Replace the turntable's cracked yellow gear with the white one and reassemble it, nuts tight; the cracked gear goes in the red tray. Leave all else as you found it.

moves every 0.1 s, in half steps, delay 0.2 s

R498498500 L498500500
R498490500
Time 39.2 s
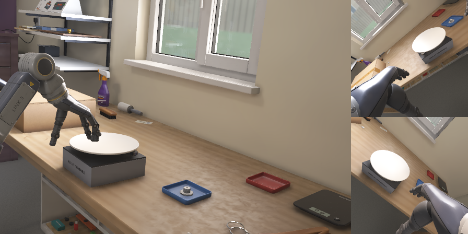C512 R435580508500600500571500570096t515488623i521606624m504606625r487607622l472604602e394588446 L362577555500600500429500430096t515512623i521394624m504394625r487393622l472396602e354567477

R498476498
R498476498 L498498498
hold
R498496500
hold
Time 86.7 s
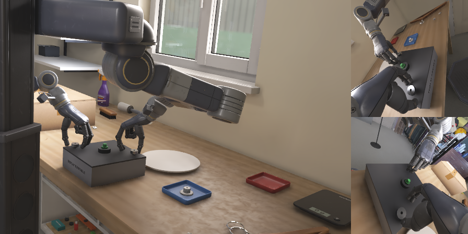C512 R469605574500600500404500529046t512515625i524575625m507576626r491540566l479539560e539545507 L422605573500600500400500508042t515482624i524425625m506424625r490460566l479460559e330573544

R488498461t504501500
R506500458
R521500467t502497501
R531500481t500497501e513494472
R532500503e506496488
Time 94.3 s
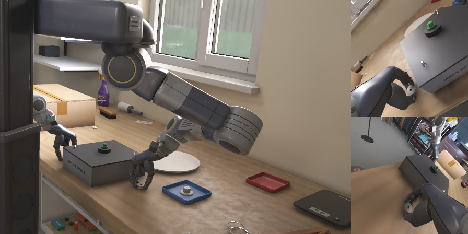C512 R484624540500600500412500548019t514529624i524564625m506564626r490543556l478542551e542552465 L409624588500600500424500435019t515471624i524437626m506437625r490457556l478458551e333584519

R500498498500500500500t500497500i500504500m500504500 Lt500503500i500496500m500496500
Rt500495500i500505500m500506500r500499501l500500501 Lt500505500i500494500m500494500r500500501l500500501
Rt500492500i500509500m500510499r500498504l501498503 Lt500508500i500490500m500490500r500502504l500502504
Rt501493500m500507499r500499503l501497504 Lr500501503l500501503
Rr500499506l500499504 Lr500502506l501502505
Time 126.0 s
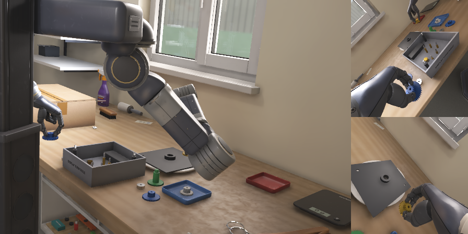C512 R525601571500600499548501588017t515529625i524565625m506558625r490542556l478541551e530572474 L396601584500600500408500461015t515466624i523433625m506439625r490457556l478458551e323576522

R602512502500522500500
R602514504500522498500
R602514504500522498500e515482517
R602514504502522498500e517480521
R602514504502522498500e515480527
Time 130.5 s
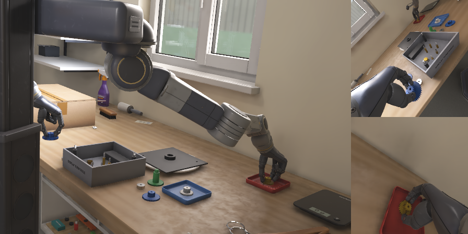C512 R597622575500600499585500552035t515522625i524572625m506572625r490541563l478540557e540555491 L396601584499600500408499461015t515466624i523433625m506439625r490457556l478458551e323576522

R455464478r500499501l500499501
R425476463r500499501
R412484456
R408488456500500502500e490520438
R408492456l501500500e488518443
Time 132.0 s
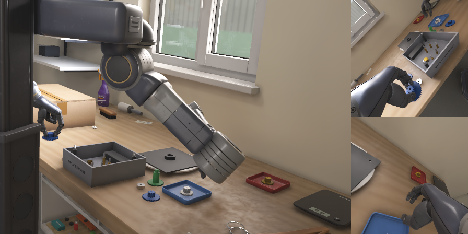C512 R537612546500600500586500552035t515522624i524572625m506572625r490540566l479539559e530567455 L396600584499600500408499461015t515466624i523433625m506439625r490457556l478458551e323576522

R445502474e488508494
R471506485e494506498
R490508494e498504500
R500504498500502500500e500500502
hold
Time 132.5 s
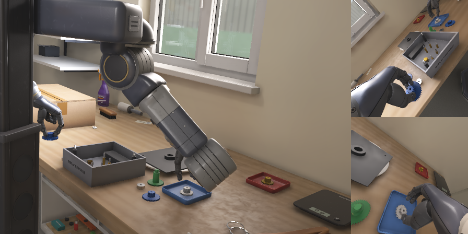C512 R520612538500600500586500552035t515522624i524572625m506572625r490540566l479539559e526569451 L396601584500600500408500461015t515466624i523433625m506439625r490457556l478458551e323576522

hold
hold
R506520494
R512538490e509484486
R510540492e520474495
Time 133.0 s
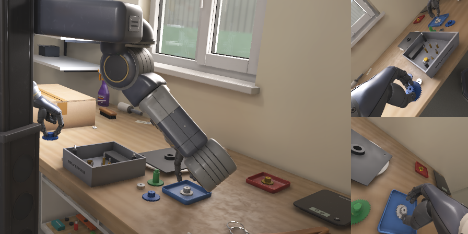C512 R520613538500600500586500551035t515522624i524572625m506572625r490540566l479539559e526569451 L396601584499600500408500461015t515466624i523433625m506439625r490457556l478458551e323576522

R504532498e514486503
R500520500
R498508500
hold
hold
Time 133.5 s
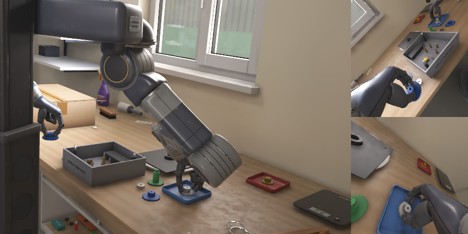C512 R522622537500600500586500551035t515522624i524572625m506572625r490540566l479539559e528566450 L396601584499600500408499461015t515466624i523433625m506439625r490457556l478458551e323576522

Rt500504500i500496500m500495500
Rt500505500i500495500
Rt500505500i500495500m500495500
Rt500504500i500495500m500495500
Rt500504500i500495500m500495500
Rt500499500i500495500m500500499
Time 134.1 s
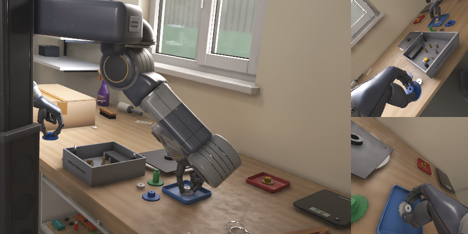C512 R522622537500600500586500551026t515526624i524568625m506567625r490540566l479539559e528566450 L396601584499600500408500461015t515466624i523433625m506439625r490457556l478458551e323576522

Ri500495500
Ri500495500
Ri500495500
Ri500495500
Ri500495500m500501501
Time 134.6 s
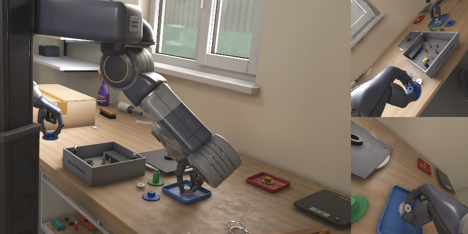C512 R522622537500600500586500551022t515526624i524560626m506566625r490540566l479539559e528566450 L396601584499600500408500461015t515466624i523433625m506439625r490457556l478458551e323576522

Ri500494500
Rt500505499i499498499m500499500
Rt501512497i499497498m500496498r500500498l500500499
Rt502518495i498495497m500493497r500500497l500500497
Rt502512497m500496498r500500497l501500497
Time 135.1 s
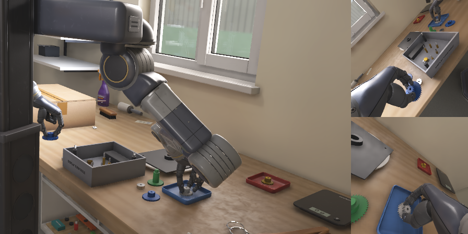C512 R522622537500600500586500551020t515525625i524554626m506567626r490540566l479539559e528566450 L396601584500600500408500461015t515466624i523433625m506439625r490457556l478458551e323576522

R498496498500498500500t502507499m500499500r500500497
R496476498500496500500t502503500i499493498m500502501r500500497l501501498
R490452502500490500500i499494498l500500498
R461440512500478500500t502506499i499493498m500500501r500500497l500500498
R431442521500468500500t502507499m500499500l500500498
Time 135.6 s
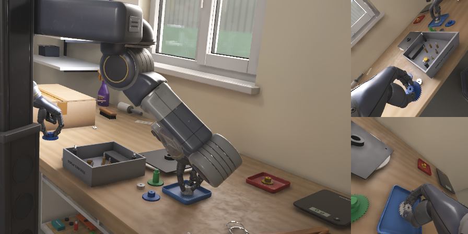C512 R522620537500600500585500552014t514529624i524556626m506562624r490540562l479539556e529566449 L396601584499600500408499461015t515466624i523433625m506439625r490457556l478458551e323576522

R413452527500464500500e520502555
R405464528500462500500t502507499i498492498m500499500r500501498l500501498e515508569
R403472530500462500500e509516578
R403478530500464500500
R403480530502464500500t503508498m500499500r500502499l500501499
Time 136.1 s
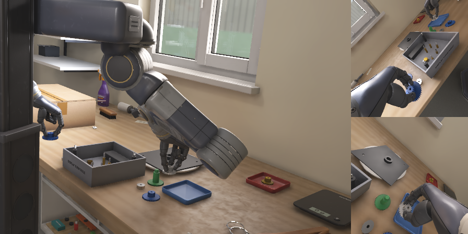C512 R504606543500600500567500574014t514529624i525555626m506562624r490540558l479540553e534565461 L396601584499600500408499461015t515466624i523433625m506439625r490457556l478458551e323576522

R403484530502462502500
R401488530500462502500e480518589
R401490530500462500500e474514593
R401494530500462500500e466512589
R401498530502464500500t503509498i497491496e463508583
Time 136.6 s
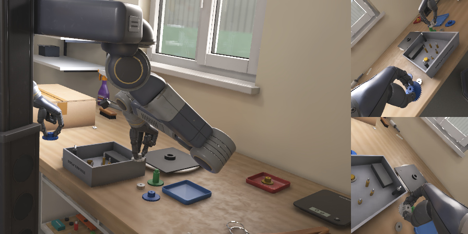C512 R477601552500600500536500593013t514530624i525555626m506561624r490542557l478541551e531571485 L396601584499600500408500461015t515466624i523433625m506439625r490457556l478458551e323576522

R401502530502464502500t503508498e461504579
R401506530500462502500t504510497i497490496m500499499r499501499e459500572
R403514530500462500500t504512497m500498499e459496566
R409524526502464500500t504513497i498489496m500498499e462496553
R433538519502470502500t504515496i497487495m500497499e477500527
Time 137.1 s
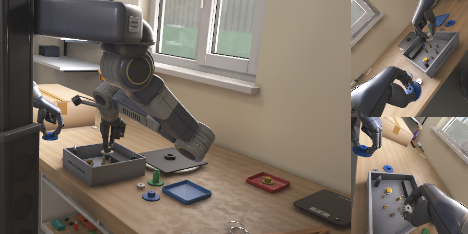C512 R449601561500600499501501600013t515530624i524555626m506560624r490543556l478541551e520573509 L395601584500600500408500461015t515466624i523433625m506439625r490457556l478458551e323576522

R461544512502478502500t504516495i496486494
R484532503502488502500
R498514500
R502504498t504513497i498487495m500499500
Rt504510497i498488495m499500500
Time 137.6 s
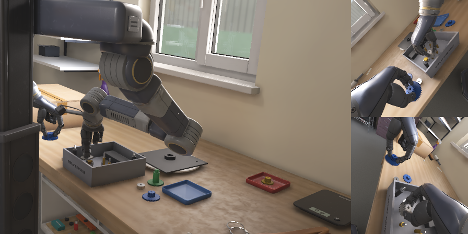C512 R433611566500600500477500597011t515531624i523555626m506559623r490543556l478541551e513573516 L395601584500600500408500461015t515466624i523433625m506439625r490457556l478458551e323576522

hold
hold
Rt503509498i498490496m501501500
Rt503507499i498491497m501502501
R504500498
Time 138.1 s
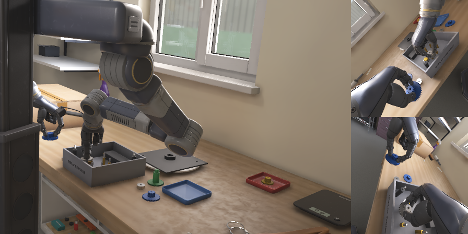C512 R433611566500600500477500597012t515530624i524555626m505559623r490543556l478541551e514573515 L395601584500600500408500461015t515466624i523433625m506439625r490457556l478458551e323576522

hold
Ri498492497
hold
hold
R500498500
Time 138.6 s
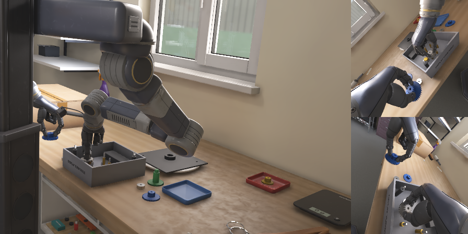C512 R434611566500600500477500597014t515529625i524554626m506561624r490543556l478541551e514573515 L395601584500600500408500461015t515466624i523433625m506439625r490457556l478458551e323576522

R500500504
R500500504
R500500502
R500502498
R500506498
R500508498
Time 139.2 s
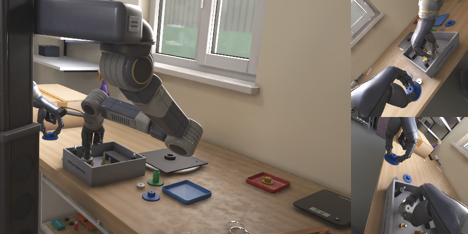C512 R434612567500600500477500597014t515529625i524554626m506561624r490543556l478541551e514573516 L395601584500600500408500461015t515466624i523433625m506439625r490457556l478458551e323576522

R500510498
R500510498
R502508498
R502506498
R500508498
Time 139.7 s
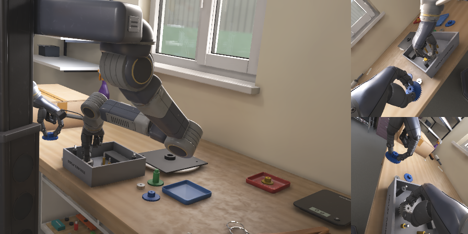C512 R433614567500600500477500597014t515529625i524554626m506561624r490543556l478541551e514574515 L395601584500600500408500461015t515466624i523433625m506439625r490457556l478458551e323576522

R500510498
R502508498
R502506498
hold
hold
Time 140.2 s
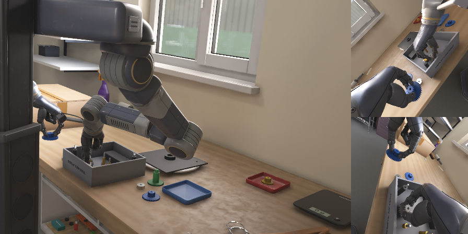C512 R434616567500600500477500597014t515529625i524554626m506561624r490543556l478541551e514575513 L395601584500600500408500461015t515466624i523433625m506439625r490457556l478458551e323576522

Rt502507498i499494498
Rt501502499i500498499
Rt500499500i500501500m500501500
R500500498t500498500i499502500m500503500
Rt500497500i500503500m500504500
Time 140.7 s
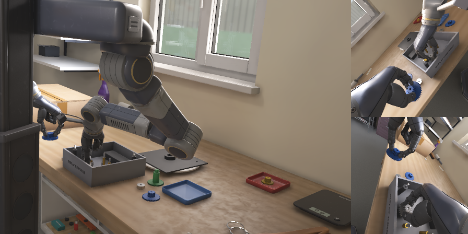C512 R434617567500600500477500597015t515528625i524555626m506561624r490543556l478541551e514575513 L395601584500600500408500461015t515466624i523433625m506439625r490457556l478458551e323576522

Rt500496500i500504500m500505500
Rt500493500i501517499m500508501r500498503l500500503
Rt500497500i501517499m500505501r500499503l500499503
Rt500500499i499512499m500503501r500498506l501498506
Rt500502500i499502500m500502501r500499504
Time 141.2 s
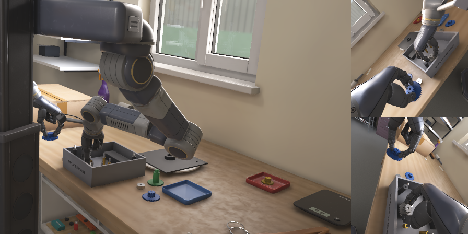C512 R434617567500600500477500597030t515522625i524566626m506568624r490542558l478541553e514575513 L395601584500600500408500461015t515466624i523433625m506439625r490457556l478458551e323576522

R500496498i499498501m500502501l500500503 L504498496
R504476496r500500502l500500502 L523494487
R512456490i500498500r500500502e512484508 L545490474
R539454472500502500500r500500502e535480485 L566488461
R568460453r500500502l501500501e558482452 L582488451
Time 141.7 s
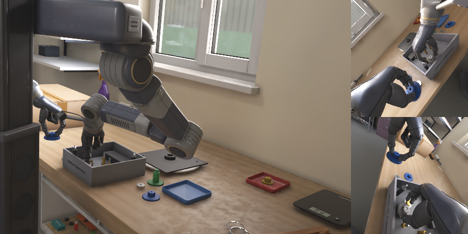C512 R434613567500600500477500597033t515523625i523571626m506571626r490541563l478540558e514575514 L399600582500600500408500461015t515466624i523433625m506439625r490457556l478458551e323576523

R582470441500502500500e569480427 L588490447
R586480439500502500500e569470413 L590494448500500498500
R586488439500502498500e570460401 L588500449
R586494439498502498500e566448391 L586506449
R586498439498504500500r500499501e559434380 L582520451
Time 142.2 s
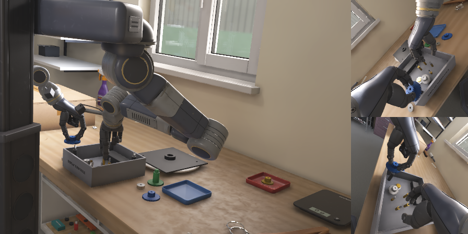C512 R453605553500600501479499598032t515523625i524570625m506571626r490541565l479539559e529569499 L421598569500600500408500461015t515466624i523433625m506439625r490457556l478458551e332581532

R586502439 L574534457
R584506439500502500500 L547544472t500494498m500507497
R584512439 L521544485t501492498i500501500m500508497
R582520439498504498500 L504530496t500494498
R576530445 L498512500t499494499m499507497
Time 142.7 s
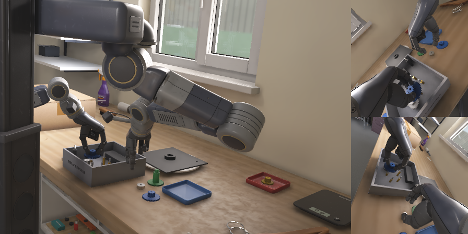C512 R477606537500600501482499598032t515523625i524570625m506571626r490540566l479539559e543549465 L440606559500600500408500461015t516466624i523433625m506439625r490457556l478458551e346587536

R558540458500504500500 Li500499500
R537544473 L498500500
R518532489 Lm500506498
R504514496
R498504498
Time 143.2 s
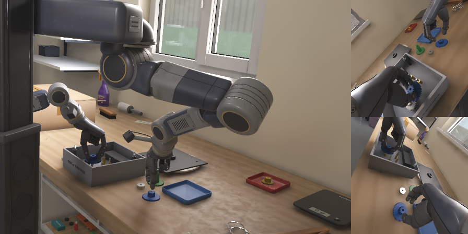C512 R494615525500600500484500599032t515523625i524570625m506571626r490540566l479539559e539533440 L440609559500600500408500461015t516466625i523433625m506440625r490457556l478458551e345587534

hold
hold
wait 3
R496498502
L496500500
hold
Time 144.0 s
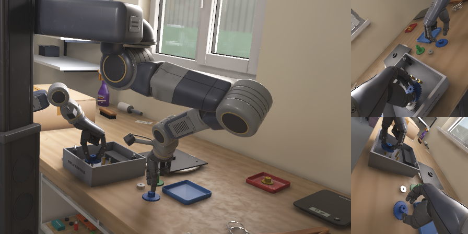C512 R494616525500600500484500599032t515523625i524570625m506571626r490540566l479539559e538533440 L440609559500600500408500461015t516466625i523433625m506440625r490457556l478458551e345587534

hold
Lt498494498
R498500498
R498504498 L498500498
R500506498 L498502498
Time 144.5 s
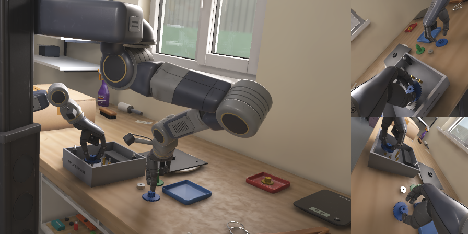C512 R493616526500600500484500599032t515523625i524570625m506571626r490540566l479539559e538534440 L440609559500600500408500461015t516466625i523433625m506440625r490457556l478458551e345587534

R500508498 L498506498
R498510498 L498508498
R498510498 L498508498
R500508500 L498508498
R500508500 L498510500
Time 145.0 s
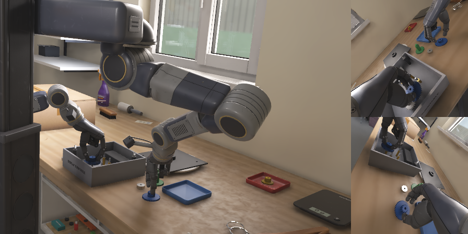C512 R493619525500600500484500599032t515523625i524570625m506571626r490540566l479539559e538536440 L440611559500600500408500461015t516466625i523433625m506440625r490457556l478458551e344587534

R498510498 L498510500
R498510498 L498508500
R498508500 L498508498
R498508500 L498510498
R498508498 L498508500
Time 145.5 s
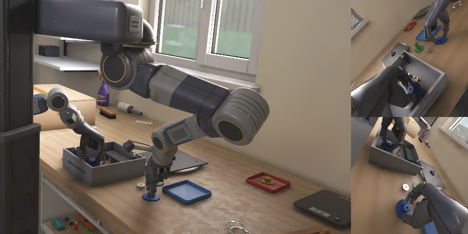C512 R494621525500600500484500599032t515523625i524570625m506571626r490540566l479539559e537538440 L439614559500600500408500461015t516466625i523433625m506440625r490457556l478458551e343587534

L498504500
hold
R498500500
hold
Rt500501500i500496500m500495500 Lt498495499m500504498
Ri500495500m500494500 Lt499498499m500501499
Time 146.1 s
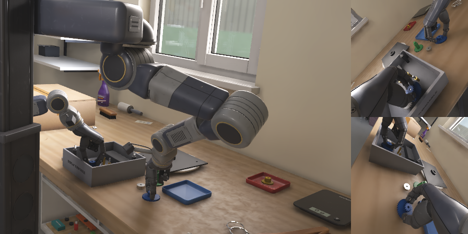C512 R493623525500600500484500599032t515523625i524570625m506571626r490540566l479539559e537539440 L439615559500600500408500461015t516466624i523433625m506440625r490457556l478458551e342586533

Ri500495500m500494500 Lt500501500i500499500m500499500
Ri500495500m500500499 Lt500502500i500498500m500498500
Ri500495500 Lt500504500i500496500m500497500
Ri500495500m500502500 Lt500505500i500495500m500496500
Ri500495500 Lt500510500i500493501m500491501r500501502l501502502
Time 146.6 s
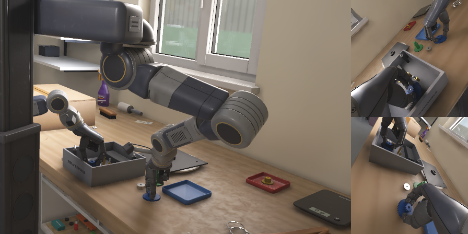C512 R493623526500600500484500599026t515524625i524564625m506565625r490540566l479539559e537539440 L439615559500600500408500461017t516467625i523432625m506438625r490457556l478458551e342586533

Ri500495500 Lt499511500i500494501m500490501r500502506l501503503
Ri500494500 Lt499509499i500494500m500492500r500500505l500502505
Rt500506499i500498499m500498499 Lt500503500i500499500m500497500r500501503
R500500498t500511498i499497498m500496499r500501498l500500498 Lt500499500i500504500r500501505l500500505
Rt501516496i499495497m500492498r500500497 Lt500498500m500502500
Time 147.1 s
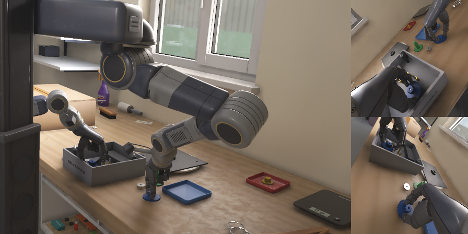C512 R493623526500600500484500599023t515524625i524557626m506567625r490540566l479539559e537539440 L439615559500600500408500461038t515479624i523423625m506428625r490459561l479461554e342586533

Rt501514496i499494498r500500497l501500497 Lt500498500i500505500m500503500
Rt501505499i499495499m500498500r500500497 Lt500497500i500501500m500502500
Rt501506499i499494498m500497499r500500497l501501498 Lt501491498i500504499m500504498r500500498l500500499
Rt501507499r500500497l500500498 Lt501484497i500507499m500507498r500500497l501500497
R498496500t501510498i499493498m500496499r500500497l500500498 L498496498t501485497i500507499m500507498r500500497
